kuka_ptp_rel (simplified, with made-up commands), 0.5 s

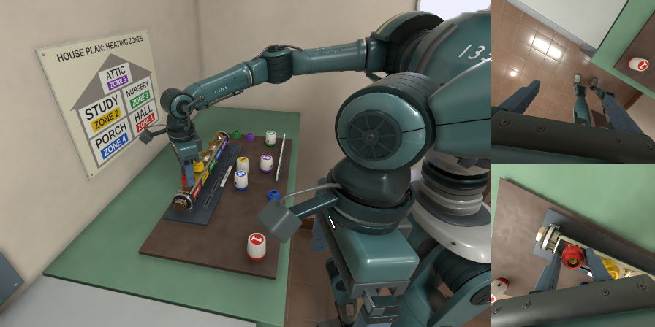R joints 82 16 -94 50 -92 81 -168, 607 -145 107, 0 0 -100, 38 -92 0, 45. L joints -32 130 28 123 -67 64 -132, 370 270 236, 0 0 -100, 0 -100 0, 110. Torso joints 490. Base. Camera 488 437 520, -6 -84 -54, -100 7 0

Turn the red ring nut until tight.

R: PTP_REL {A1 -0.04, A2 -0.07, A3 0.11, A4 -0.07, A5 -0.12, A6 0.12, A7 11.80}
R: GRIP(1.2)
